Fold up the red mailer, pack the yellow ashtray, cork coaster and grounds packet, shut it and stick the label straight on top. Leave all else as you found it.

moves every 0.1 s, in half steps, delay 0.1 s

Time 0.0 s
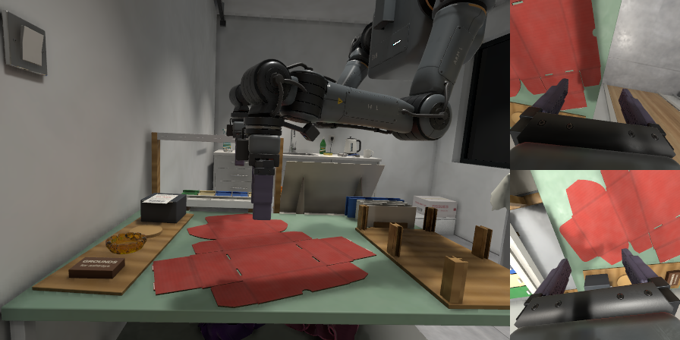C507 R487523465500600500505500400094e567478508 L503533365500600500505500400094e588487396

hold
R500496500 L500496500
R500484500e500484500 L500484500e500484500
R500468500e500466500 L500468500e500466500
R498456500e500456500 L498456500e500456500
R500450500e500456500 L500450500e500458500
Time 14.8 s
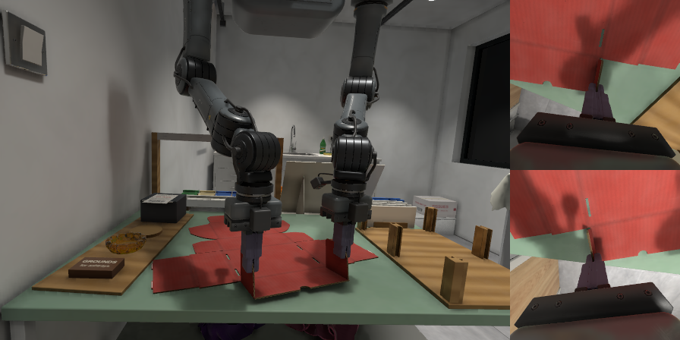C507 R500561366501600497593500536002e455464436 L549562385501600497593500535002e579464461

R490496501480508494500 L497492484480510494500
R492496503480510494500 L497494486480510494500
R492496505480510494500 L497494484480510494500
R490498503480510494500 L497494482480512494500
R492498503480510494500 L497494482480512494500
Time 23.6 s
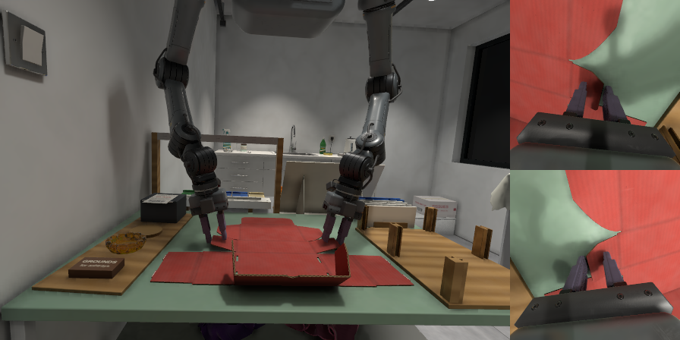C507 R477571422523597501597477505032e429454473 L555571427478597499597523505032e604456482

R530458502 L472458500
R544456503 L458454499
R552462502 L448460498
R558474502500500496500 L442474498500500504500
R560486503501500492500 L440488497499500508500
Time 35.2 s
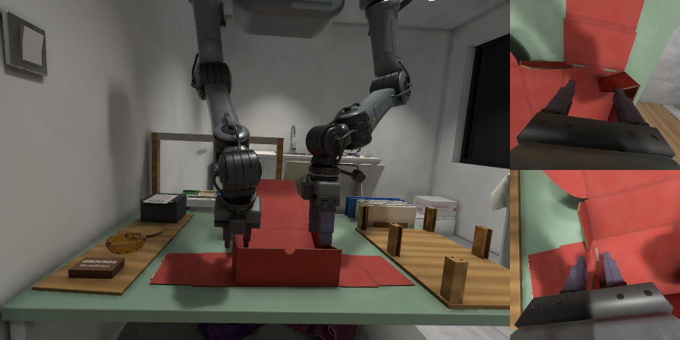C507 R491563398497586550600500506032e468464440 L539556395500600497505497400071e597463452

R496450470496500500538
R477448464490500499500
R448468466478500498500
R423492480470500498500
R415508485466500497500
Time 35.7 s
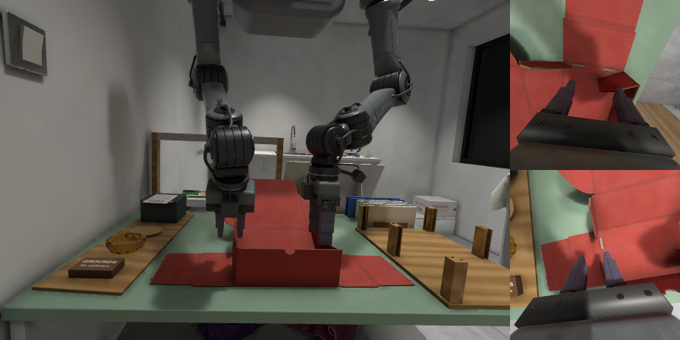C507 R484554390498592539600500506044e461464449 L539556395500600497505497400071e597463452

R415524489464500497500
R416538496466500495500
R418550502467500491500
R421556504467500491500
R443544508476500494500
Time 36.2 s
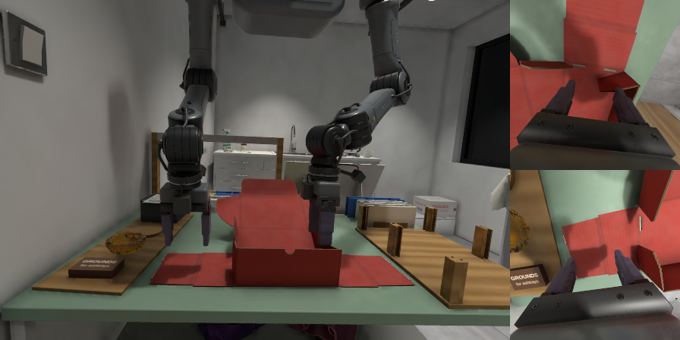C507 R461563389503600508600496506070e455462463 L539556395500600497506497400071e597463452

R476520504
hold
hold
hold
R502520496
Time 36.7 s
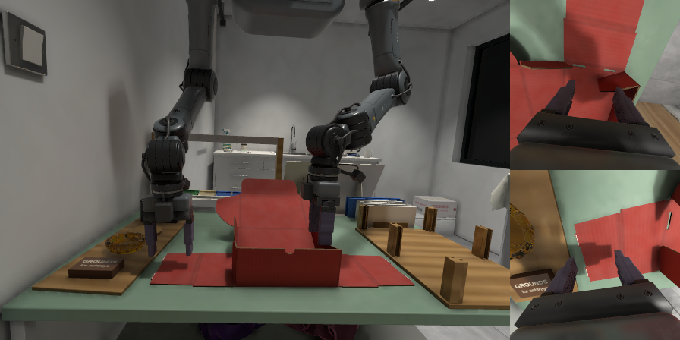C507 R455567390505600501600495507070e454462464 L539556395500600497505497400071e597463452

R504538494498498500500
R504536494
R504526500
R504514500
R506506500
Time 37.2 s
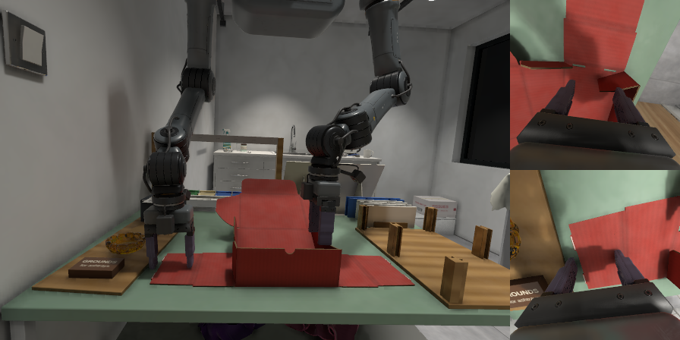C507 R457575389505600500600495507070e454463459 L539556395500600497505497400071e597463452

R512504501
R520504502
R520500502
R516492501
R508478499
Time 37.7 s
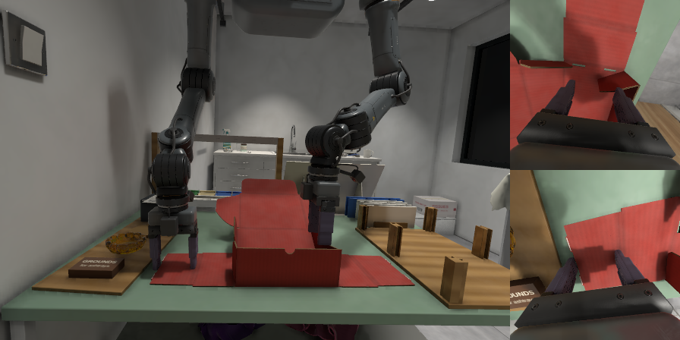C507 R459575389504600500600496508070e454463460 L539557395500600497506497400071e597463452

R508466499
R518458499
R526454500
R536456501
R542462501
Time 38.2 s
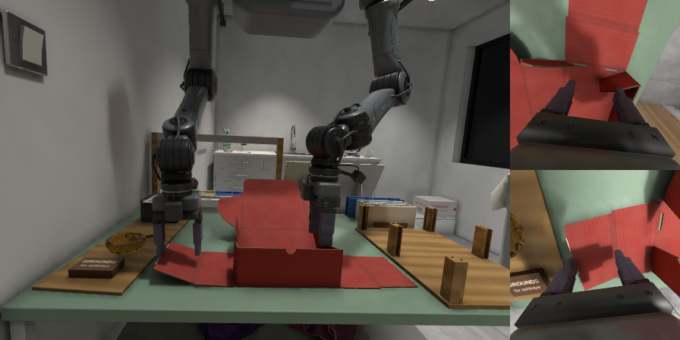C507 R462564389504600500600496507071e455461467 L539557394500600498506498400071e597463452

R546470502
R538476503500498496460
R490482497501498492460
R432488495501498490460
R400502494
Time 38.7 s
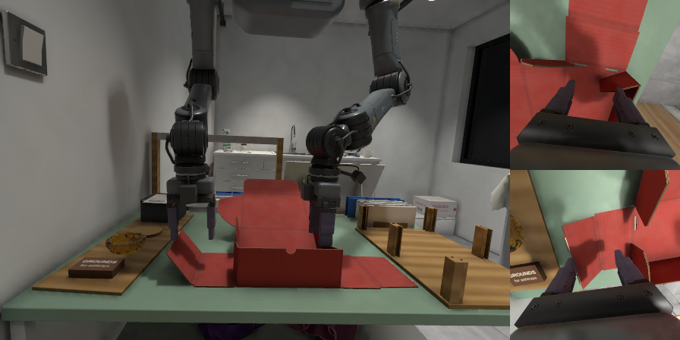C507 R464557389507600500599493508070e458461469 L539557395500600498505498400071e597463452

R406516495500500498500
R442514496500500500460
R478504496500500500460
R498500500500500500466
hold
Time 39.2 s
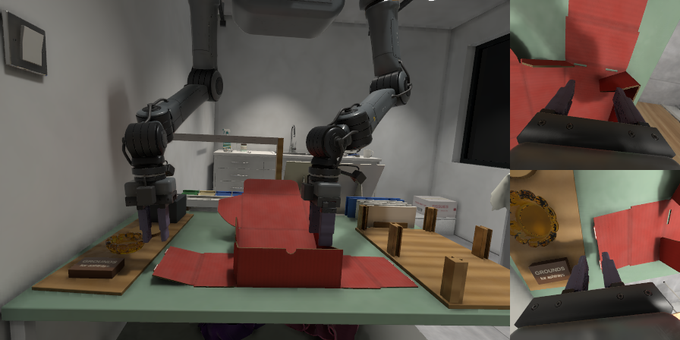C507 R448559388509600501599491508013e458462465 L539557394500600498505498400071e597463452

hold
hold
R533486521502502504540
R563470541503502508500
R576464552505500508500
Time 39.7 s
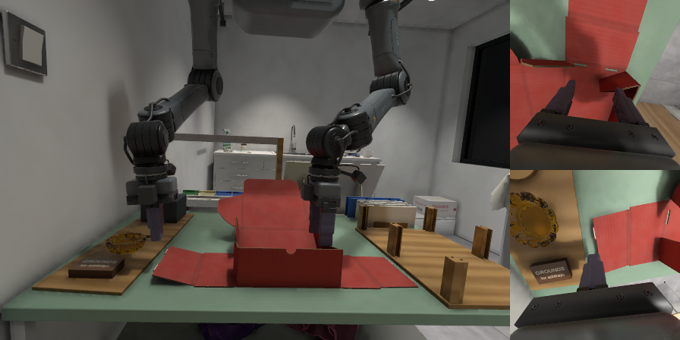C507 R452557391507600501599493507000e458460472 L539557394500600498506498400071e597463452

R572464550505500508500
R576468550505502508500
R580474550504502506500
R583482546504500502500
R585492545504500500500
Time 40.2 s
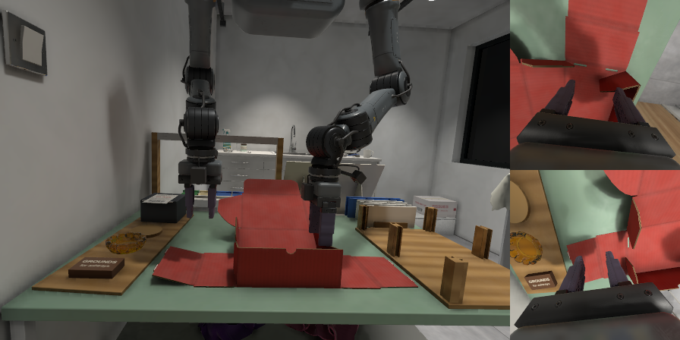C507 R473548405500600505600500506040e447456481 L539557394500600498505498400071e597463452

R583498540504500500500
R573506538
R544522525
R515538511
R502546504
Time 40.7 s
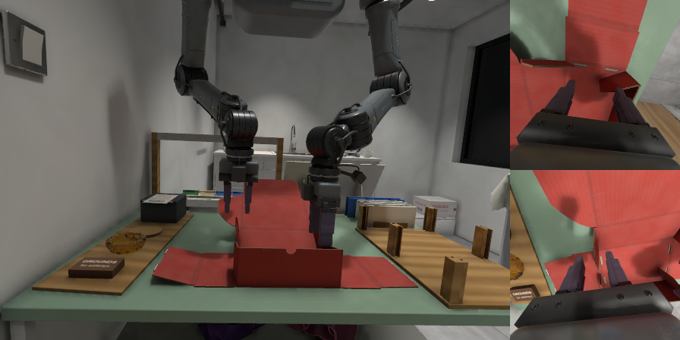C507 R490551415499600508600500506040e445457477 L539557394500600498505498400071e597463452

R502544502
R500528502
hold
R500500500
R500500498502500500460
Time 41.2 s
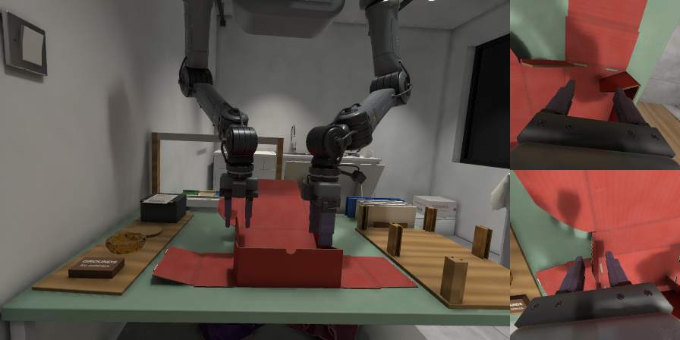C507 R491558415499600508600500506040e448458476 L539557394500600498505498400071e597463452

hold
R500500500500500500500
hold
hold
hold
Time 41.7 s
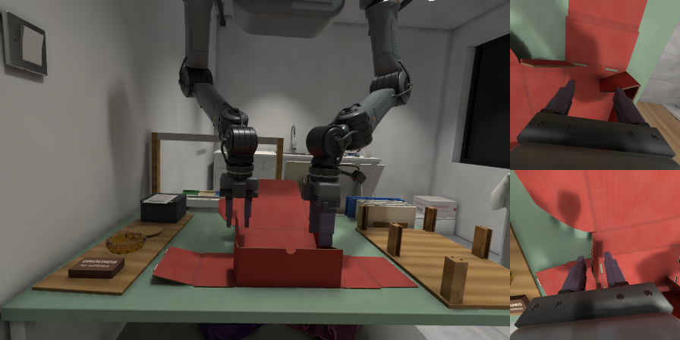C507 R491558415499600508600500506020e448458476 L539557394500600498505498400071e597463452

hold
hold
hold
hold
R497498488516500501500
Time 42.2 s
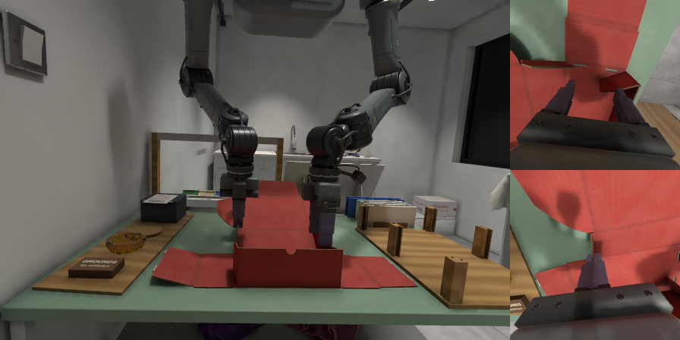C507 R491558415500600508600500506002e448458476 L539557394500600498505498400071e597463452

R498498478532498502500
R498498474538498505500
R498500476536500505500
R498502478536500503500
R498504478532500502500
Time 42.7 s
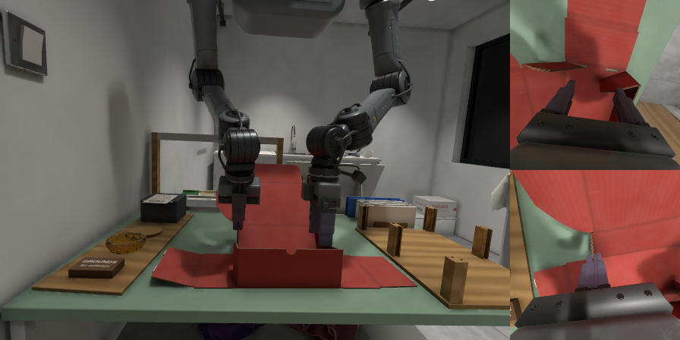C507 R491557409498591541600499507002e462463460 L539557394500600498505498400071e597463452

R500508474518500503500
R500510470504500502500
R499516464
R499520460
R501522462
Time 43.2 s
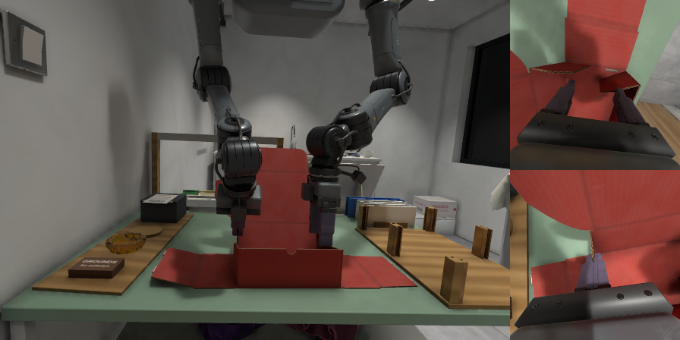C507 R492559402497586551600500507003e467464446 L539557394500600497505497400071e597463451

R501524466 L506514500508498501500
R500522472 L506506498518498501500
R500520478 L510498499526498500500
L518498501522498500500
L526502504
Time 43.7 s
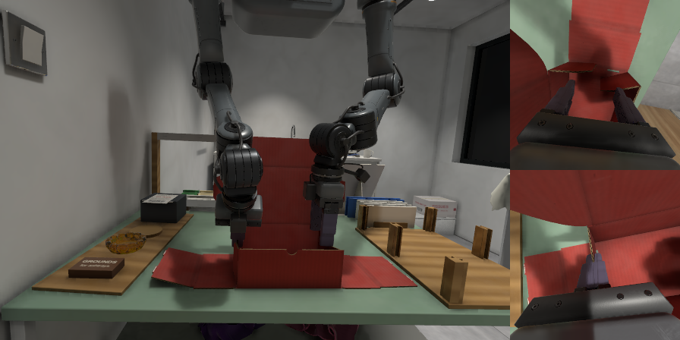C507 R492563397496587550600500507002e469464439 L540555394499600509506509401071e590464453

L532506504504498500500
L530510504498498500500
L518516501490498497500
L508520501484498499500
L504516500490498499500
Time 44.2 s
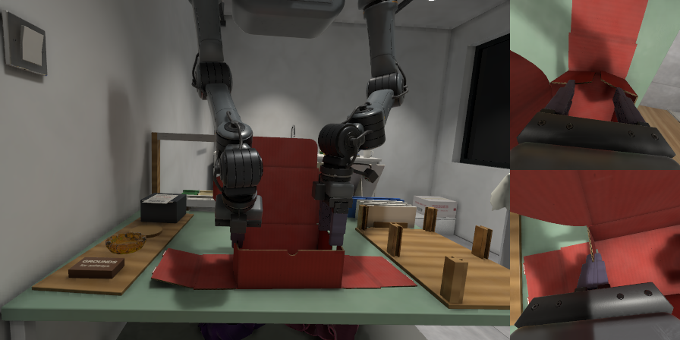C507 R492563396496587549600500507002e468464440 L544556394500600501506501400072e598462454

hold
hold
R500500502500500500500
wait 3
R500500502500500500530
hold
hold
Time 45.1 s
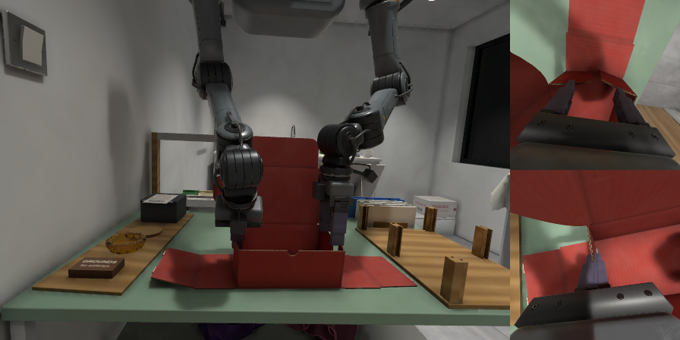C507 R492563396496587550600500507002e469464439 L545556394500600501506500400072e598462454

hold
hold
hold
R498500500
R497474486498500500500
